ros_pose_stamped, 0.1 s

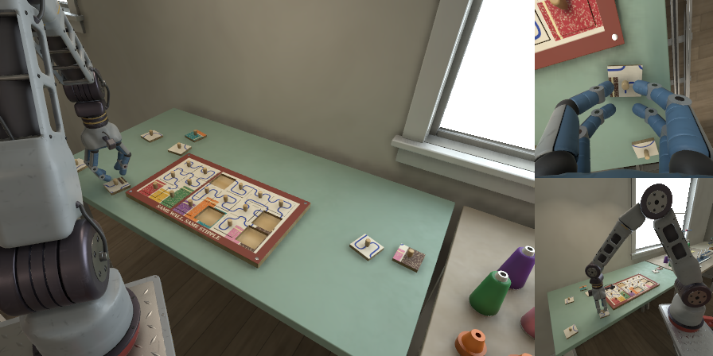R 769 -65 50, 0 0 -100, -35 94 0, 24, tips 18 -20 147, 18 20 146, -18 20 146, -18 -20 147. Base. Camera -123 -160 604, 74 -32 -59, -39 -92 1
pose: {position: {x: 0.7686, y: -0.0646, z: 0.0495}, orientation: {x: 0.176, y: -0.984, z: 0.002, w: 0.003}}
gripper: {position: 0.0244}
thumb: {thumb_x: 0.0181, thumb_y: -0.0202, thumb_z: 0.1467}
index: {index_x: 0.0184, index_y: 0.0202, index_z: 0.1464}
middle: {middle_x: -0.0184, middle_y: 0.0197, middle_z: 0.1462}
ring: {ring_x: -0.0184, ring_y: -0.0201, ring_z: 0.1468}
base: {forward: 0.0000, left: 0.0000, turn_left: 0.000}

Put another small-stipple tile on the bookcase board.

pose: {position: {x: 0.7748, y: -0.0606, z: 0.0422}, orientation: {x: 0.176, y: -0.984, z: -0.004, w: 0.000}}
gripper: {position: 0.0245}
thumb: {thumb_x: 0.0181, thumb_y: -0.0203, thumb_z: 0.1467}
index: {index_x: 0.0184, index_y: 0.0204, index_z: 0.1465}
middle: {middle_x: -0.0184, middle_y: 0.0191, middle_z: 0.1462}
ring: {ring_x: -0.0184, ring_y: -0.0202, ring_z: 0.1469}
base: {forward: 0.0001, left: 0.0001, turn_left: 0.000}
